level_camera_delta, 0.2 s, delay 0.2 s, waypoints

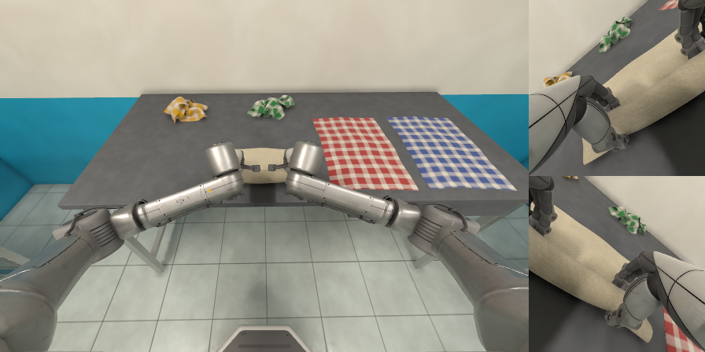R 89 565 514, 0 100 7, -1 -7 100, 42, tips 14 20 134, 25 78 135, 6 77 135, -12 77 131. L -91 567 512, 0 100 7, 1 7 -100, 40, tips 14 -20 134, 25 -77 135, 7 -77 135, -12 -78 132. Base. Head 0 48. Camera 1386, 0 75 67, 100 0 0

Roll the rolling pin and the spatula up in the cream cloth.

R500501502500500500484t501504500i500496500m500497500r500495500 L500500502500500500483t501495500i500503500m500503500r500504500 B500500500 E499500
